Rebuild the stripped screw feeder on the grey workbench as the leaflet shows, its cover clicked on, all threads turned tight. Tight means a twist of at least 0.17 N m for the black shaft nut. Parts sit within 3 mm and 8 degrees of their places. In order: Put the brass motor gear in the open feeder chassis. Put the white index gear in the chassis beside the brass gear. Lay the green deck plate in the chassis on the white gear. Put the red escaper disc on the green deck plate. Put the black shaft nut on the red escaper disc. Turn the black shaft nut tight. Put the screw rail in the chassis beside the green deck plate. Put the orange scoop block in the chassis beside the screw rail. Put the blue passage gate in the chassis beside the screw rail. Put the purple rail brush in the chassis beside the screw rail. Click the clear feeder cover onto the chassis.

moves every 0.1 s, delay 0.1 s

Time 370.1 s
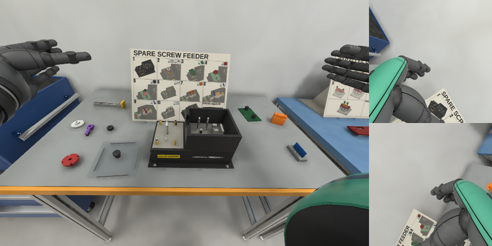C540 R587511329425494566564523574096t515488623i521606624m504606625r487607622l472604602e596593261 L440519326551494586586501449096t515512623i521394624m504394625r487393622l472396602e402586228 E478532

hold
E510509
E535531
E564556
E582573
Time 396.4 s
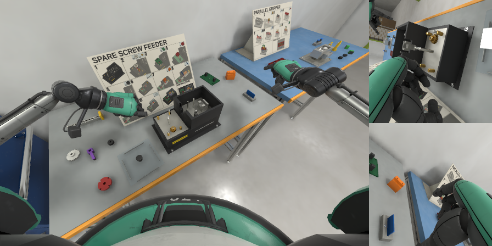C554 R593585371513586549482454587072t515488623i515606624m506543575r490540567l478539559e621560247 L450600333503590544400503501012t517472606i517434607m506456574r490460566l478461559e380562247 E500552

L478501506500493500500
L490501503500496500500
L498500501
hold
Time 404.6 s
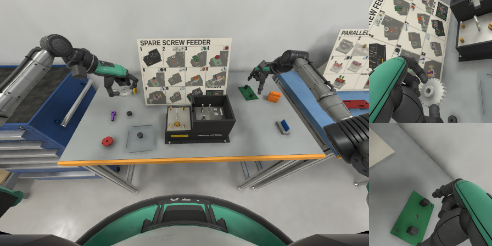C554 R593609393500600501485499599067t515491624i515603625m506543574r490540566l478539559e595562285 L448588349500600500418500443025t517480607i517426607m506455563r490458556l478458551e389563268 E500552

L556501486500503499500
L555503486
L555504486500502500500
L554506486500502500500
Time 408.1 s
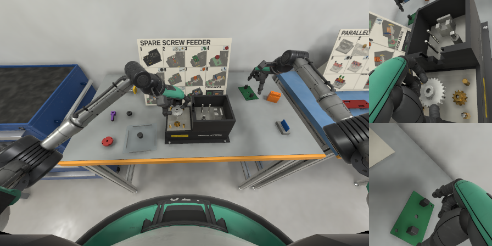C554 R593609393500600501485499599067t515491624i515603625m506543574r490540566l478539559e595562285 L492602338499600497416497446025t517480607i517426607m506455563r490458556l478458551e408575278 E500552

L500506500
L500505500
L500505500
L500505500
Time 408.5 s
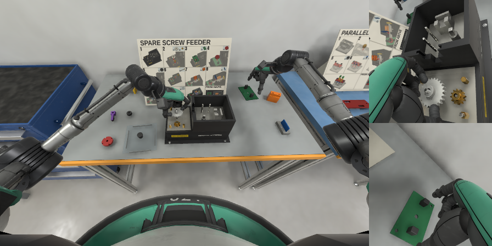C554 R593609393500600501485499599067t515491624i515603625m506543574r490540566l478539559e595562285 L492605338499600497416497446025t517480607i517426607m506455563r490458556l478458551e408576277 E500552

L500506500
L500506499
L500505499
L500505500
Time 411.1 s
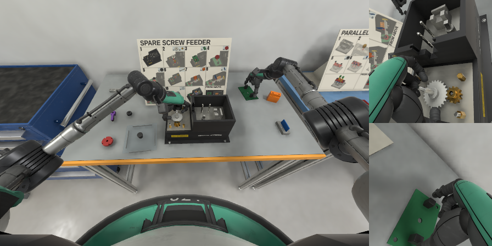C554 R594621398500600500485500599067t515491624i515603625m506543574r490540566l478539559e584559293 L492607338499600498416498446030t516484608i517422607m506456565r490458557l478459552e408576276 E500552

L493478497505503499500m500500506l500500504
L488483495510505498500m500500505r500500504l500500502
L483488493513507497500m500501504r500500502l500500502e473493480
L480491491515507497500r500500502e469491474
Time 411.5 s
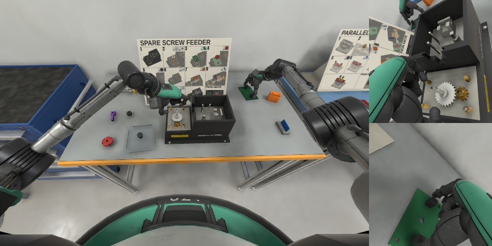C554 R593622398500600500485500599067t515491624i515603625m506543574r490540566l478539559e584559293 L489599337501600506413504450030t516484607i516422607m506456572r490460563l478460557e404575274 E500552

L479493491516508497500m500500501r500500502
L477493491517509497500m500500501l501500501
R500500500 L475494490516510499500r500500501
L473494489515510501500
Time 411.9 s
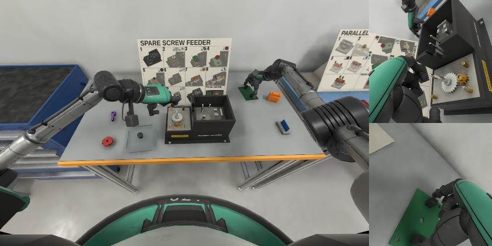C553 R594622398500600500485500599067t515491624i515603625m506543574r490540566l478539559e584559294 L481595335507596529409518463030t516484607i516422607m506457574r490459566l478460558e391570262 E500552

L470495489514511503500l500501501
L467496489511512505500
L463497488508513508500
L461498488505513511500
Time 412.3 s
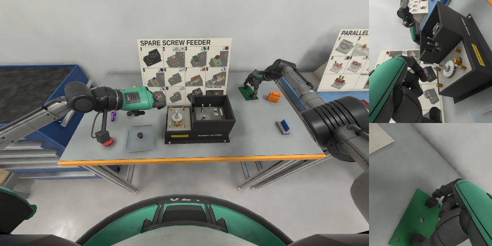C553 R593622398500600500485500599067t515491624i515603625m506543574r490540566l478539559e584559294 L466593330510588547403519485030t516484607i516422607m506457574r490460566l479461559e376553247 E500552

L459500487503512513500
L458502487501512514500
L458505487499513514500
L458509488495513512500
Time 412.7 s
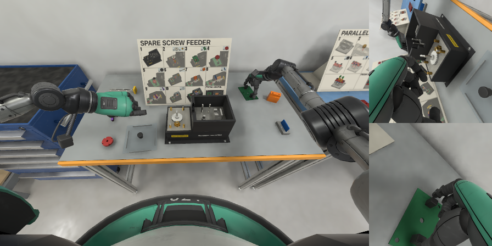C553 R593622398500600500485500599067t515491624i515603625m506543574r490540566l478539559e584559294 L451593326504586550400504501030t516484607i516422607m506457574r490460566l479461559e372538241 E500552

L458514489493513510500
L459519489491513507500
L461524490489513505500
L464527491488514501500
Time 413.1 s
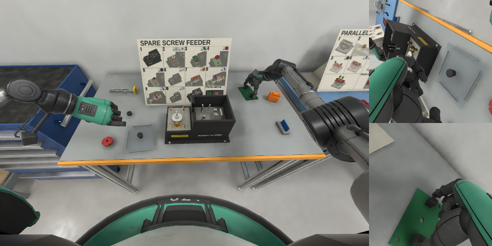C553 R593622398500600500486500599067t515491624i515603625m506543574r490540566l478539559e584559294 L434598321500590544403490520030t516484607i516422607m506457574r490460566l479461559e372529238 E500552

L468530492488514497500
L475531493489511496500
L482530495492508497500
L490524497495505499500
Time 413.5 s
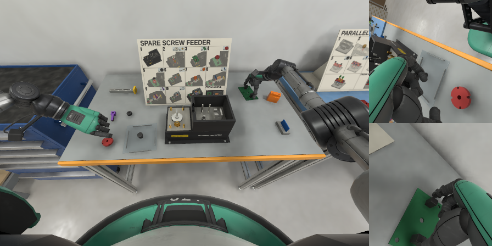C554 R594622398500600500486500599067t515491624i515603625m506543574r490540566l478539559e584559294 L420611317510596528408498540030t516484607i516422607m506457574r490460566l479461559e373541241 E500552

L496517498
L499509499
hold
hold
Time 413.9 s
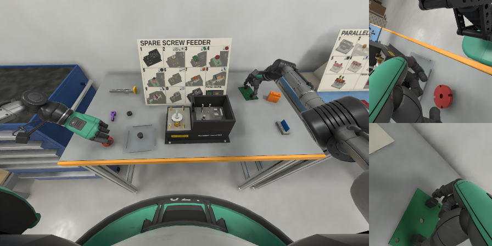C554 R593622398500600500486500599067t515491624i515603625m506543574r490540566l478539559e584559294 L419617316512596525410500543030t516484607i516422607m506457574r490460566l479461559e373545242 E500552

hold
Rt500507501i500495501
hold
Rt500506500i500495500
Rt500504500i500496500
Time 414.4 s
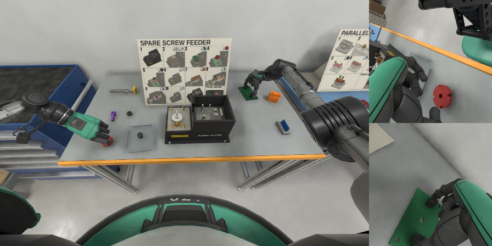C553 R593622398500600500486500599058t515497625i516598626m506543574r490540566l478539559e584559294 L418618316511596525410500543030t516484607i516422607m506457574r490460566l479461559e373545242 E500552

Rt500498500i500496500
Ri500495500
Rt500505501
Rt500515501i500490501m500500498r500500498l501501498
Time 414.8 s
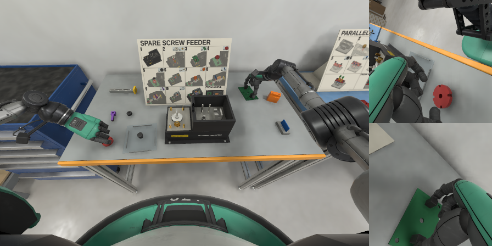C554 R593622398500600500486500599058t515495625i516593625m506543574r490540566l478539559e584559294 L418618316511596524410500543030t516484607i516422607m506457574r490460566l479461559e373545242 E500552

Rt500523500i500483501m500500497r500500497
Rt501522500i501479501m500500497l501501497
R500497500i501476501m500500497r500500497
R500493500m500500497r500500497l500500498
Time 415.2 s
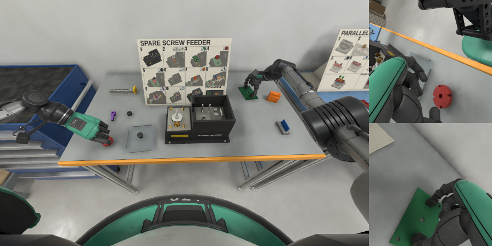C553 R593622398500600500485500599053t515501625i515594625m506543571r490540564l479540557e584559294 L418618316511596524410500543030t516484607i516422607m506457574r490460566l479461559e373545242 E500552

R498485497t500520500i501477500m500500497r500500497l500500498
R494476492i501479500m500500497r500500497l500500498
R489466486500501500500
R483459479t501522500i501479500m500500497r500501497l500501498
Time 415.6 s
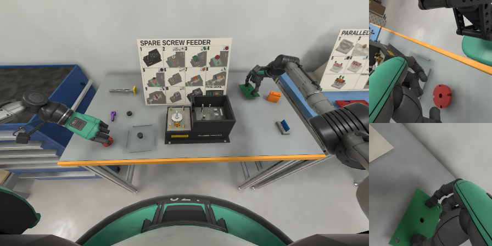C554 R591612395501600501486500599053t515499624i515593626m506544567r490540560l479540554e591562288 L418618316511596524410500543030t516484607i516422607m506457574r490460566l479461559e373545242 E500552

R478456474500501501500
R475455472499501501500m500500497l500501498e525497481
R473457471499502501500m500501498r499501498
R470460470
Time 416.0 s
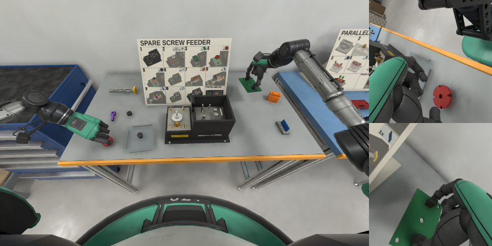C554 R583596386501600501487499599053t515499624i515593626m506544564r490541558l478541552e600563281 L418617316511596524410500543030t516484607i516422607m506457574r490460566l479461559e373545242 E500552

R466465469499502501500
R463469468
R459475468499502501500r500502499l500501499
R456481468
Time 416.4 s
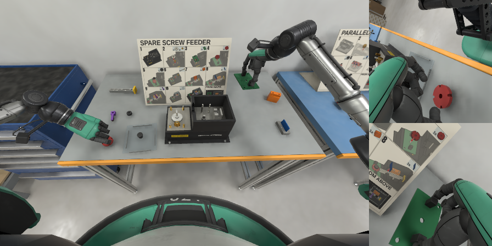C554 R568583373501600501490499599054t515499624i515593626m506545563r490542556l478541551e605561277 L418617316511596524410500543030t516484607i516422607m506457574r490460566l479461559e373545242 E500552

R452488469499502500500
R450492470
R449495471500502501500
R448498473e483506512
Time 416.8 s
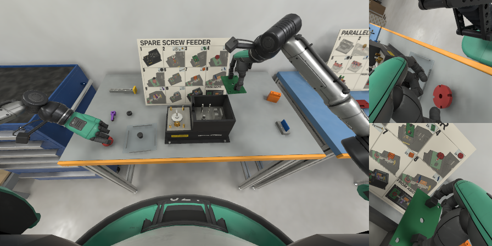C554 R545578359500600501493499600054t515499624i515593626m506545563r490543556l478542551e601564278 L418617316511596524410500543030t516484607i516422607m506457574r490460566l479461559e373545242 E500552

R447501475500502500500
R446502476
R446503478499501500500
R446503479499501501500
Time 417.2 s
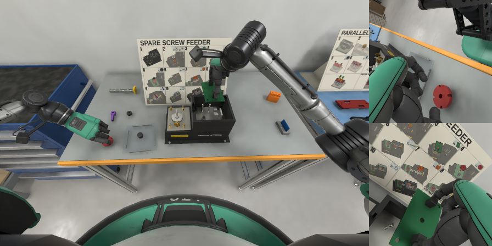C554 R526579350501600501495499600054t515499624i515593626m506545563r490543556l478542551e594567283 L418617316511596524410500543030t516484607i516422607m506457574r490460566l479461559e373545242 E500552

R445505481500502501500
R445506482
R451508485500501500500
R461510488500501500500e471502508
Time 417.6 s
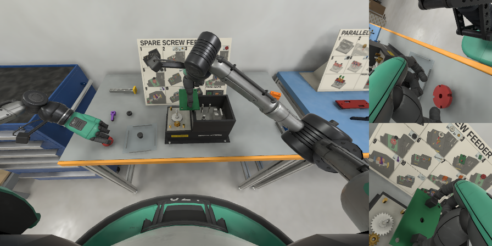C554 R501582342500600500498500600054t515499624i515593626m506545563r490543556l478542551e574571291 L418617316511596524410500543030t516484607i516422607m506457574r490460566l479461559e373545242 E500552

R474512492
R488511496
R497508499
hold
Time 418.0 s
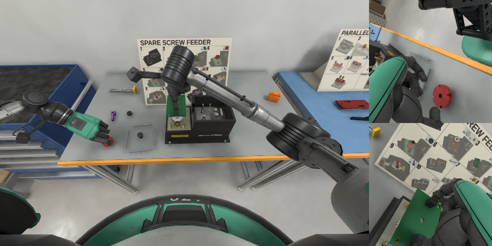C554 R494587340500600500499500600054t515499624i515593626m506545563r490543556l478542551e569571292 L419617316511596524410500543030t516484607i516422607m506457574r490460566l479461559e373544242 E500552

hold
hold
hold
R500500499
R500501497501500500500
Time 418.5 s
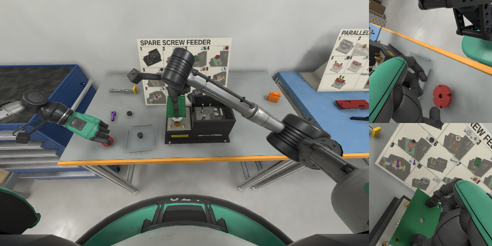C554 R494587340500600500498500600054t515499624i515593626m506545563r490543556l478542551e569572292 L418617316511596524410500543030t516484607i516422607m506457574r490460566l479461559e373544242 E500552

R500502496
R500502498501501499500
R500503499
R500504500
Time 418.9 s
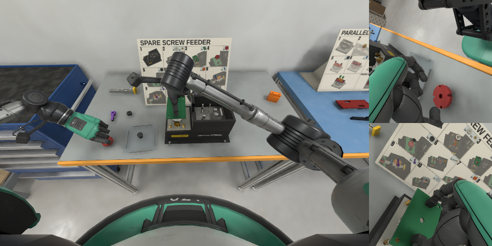C554 R494588339501600501499499600054t515499624i515593626m506545563r490543556l478542551e569572291 L418617316511596524410500543030t516484607i516422607m506457574r490460566l479461559e373544242 E500552

R500505500
R501505500
R500505500
R500505499
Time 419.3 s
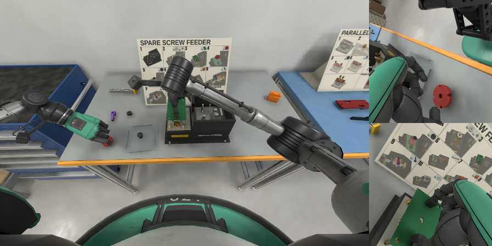C554 R494591339501600501499499600054t515499624i515593626m506545563r490543556l478542551e569573290 L418617316511596524410500543030t516484607i516422607m506457574r490460566l479461559e373544242 E500552

R500505499
R500505500
R500504500
R500504500
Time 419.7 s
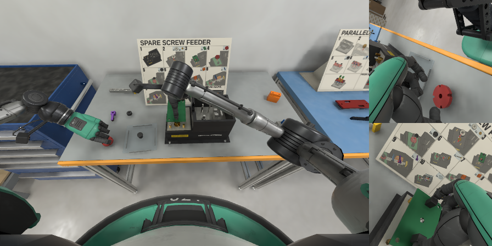C554 R494593339501600501499499600054t515499624i515593626m506545563r490543556l478542551e570574290 L418617316511596524410500543030t516484607i516422607m506457574r490460566l479461559e373544242 E500552

R500505500
R500505500
R501505500
R501505500
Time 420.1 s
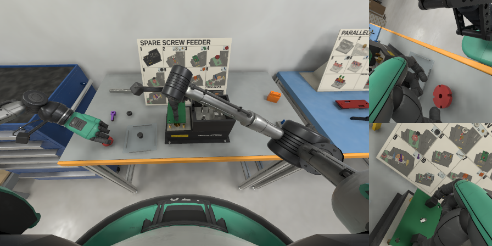C554 R494595339501600501499499600054t515499624i515593626m506545563r490543556l478542551e570575289 L418617316511596524410500543030t516484607i516422607m506457574r490460566l479461559e373544242 E500552

R500505500
R500505499
R500505499
R500505500
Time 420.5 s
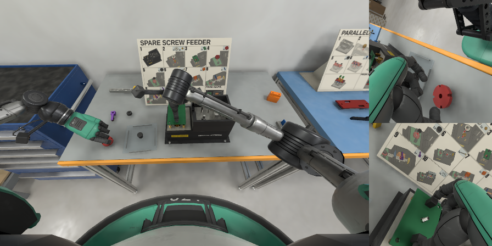C554 R494598339501600501499499600054t515499624i515593626m506545563r490543556l478542551e571576288 L418617316511596524410500543030t516484607i516422607m506457574r490460566l479461559e373544242 E500552

R500505500
R500505500
R500504500
R500504500
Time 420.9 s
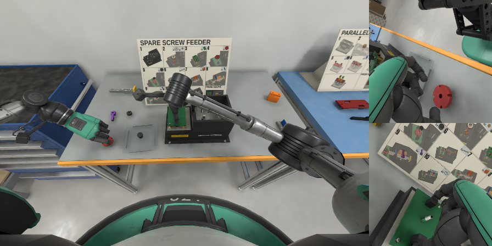C554 R494600339501600501499499600054t515499624i515593626m506545563r490543556l478542551e571576288 L418617316511596524410500543030t516484607i516422607m506457574r490460566l479461559e373544242 E500552

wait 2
Ri501480500
Lt500502504i499497506
Lt503509512i498489514
Lt500518516i499479516
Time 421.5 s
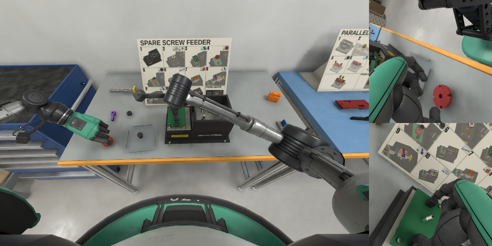C554 R494600339501600501499499600054t515500624i515593626m506545563r490543556l478542551e571577287 L418617316511596524410500543031t516485608i516421609m506457574r490460566l479461559e373544242 E500552

R500501500 Lt499524511i501478509
Lt499518505
Lt500510500
Lt499504500i500499500
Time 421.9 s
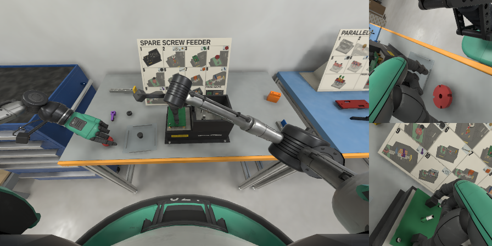C553 R494601339501600501499499600054t515500624i515593626m506545563r490543556l478542551e571577287 L418617316511596525410500543069t516510624i515395624m506457574r490460566l479461559e373545242 E500552

hold
hold
hold
R500500500
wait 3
R500499500
hold
hold
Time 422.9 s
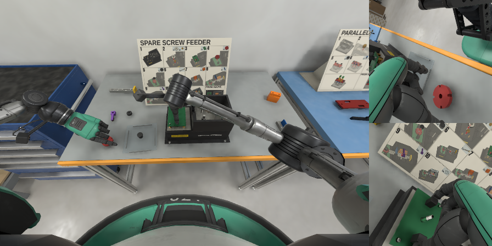C554 R494600339501600501499499600054t515500624i515593626m506545563r490543556l478542551e571577287 L418617316511596524410500543072t515512623i515394624m506457574r490460566l479461559e373544242 E500552

R500500500
Rt501516501i500484501 Lt500497501i500502501
R500501500t500505501i500495501 L502503501500501500500t500492502i500508502
Rt500499500i500501500 L503507502t500489501i500511501
Rt500499500i500501500 L502508502t500488501i500512501
Rt500498500i500501500 L501507501t500490500i500511500
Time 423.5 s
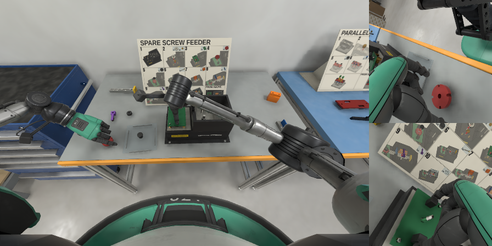C554 R494601339501600501499499600057t514498624i515595626m506545563r490543556l478542551e571577287 L419620316512596524410500544054t515501625i515406625m506457574r490460566l479461559e374547243 E500552

Rt500498500i500502500 L500508500t500490500i500510500
R500499500t500496500i500504500m500500502r500499501l500499501 L500509500t500492500i500504500
R500494500i500504500m500499506r500499502l501497503 L500507500t500497500i500504500
R501488500m500498507r500498506l500499504 L500504500t500498500
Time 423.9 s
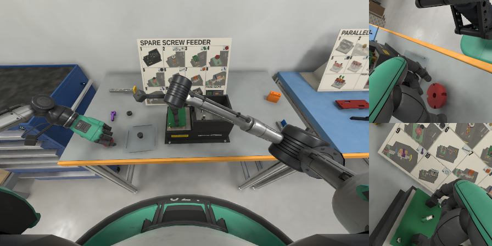C554 R494601339501600501499499600062t514494624i515599626m506544564r490543556l478542551e571577287 L419623317512596524410500544041t515492625i515414626m506457574r490460566l479461559e374549243 E500552

R504481500501499500500m500499507r500499504l501498504 L500502500i500503500
R509477501502498500500m500500505r500499506l501499505 Lt500494500i500507500m500500498r500500498l500499498
R521477503505495500500r500499505l500500503 Lt500499500i499500500m500499500r500501500l501500500
R534480504508493500500t501500500m500501502l500500503 Lt500497500i500503500m500500499r500500499
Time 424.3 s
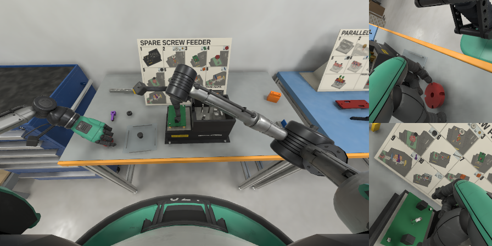C554 R496592339501600504497496600063t514493624i515600626m506543573r490541563l479539557e572575288 L419624317512596524410500544035t515489625i515420626m506457573r490460565l478461558e375549243 E500552

R546483506510491500500 Lt500502500i500497500m500500501r500500501l500500501
R552485507511489499500m500500501r500500501e560487474 Li500498500
R554487508511488498500l501500501e561481468
R554489508511488497500e558477463
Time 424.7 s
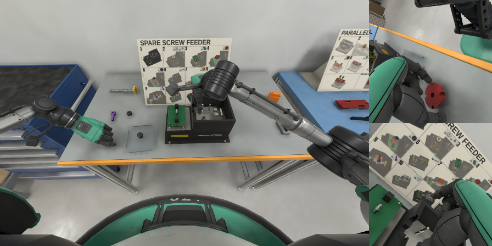C554 R516585343501598519483481597063t515493624i515600626m506544574r490540566l478539559e591571282 L419624317512596524410500544037t515489625i515418626m506456574r490460566l478461559e375549243 E500552

R554492510510488495500
R554495511509487494500
R554495512509487493500
R554496512509487493500
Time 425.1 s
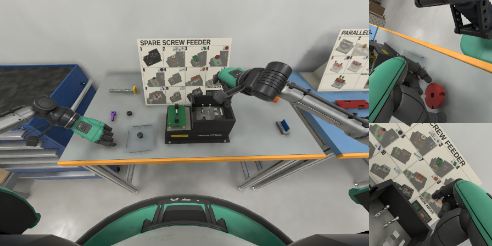C554 R538582347503594533464470588063t515493624i515600626m506543574r490540566l479539559e614560266 L419624317512596524410500544038t515490625i515417626m506456574r490460566l478461559e375549243 E500552

R554499514508487493500
R554501515507486493500
R554500516506486492500
R553501518505487491500
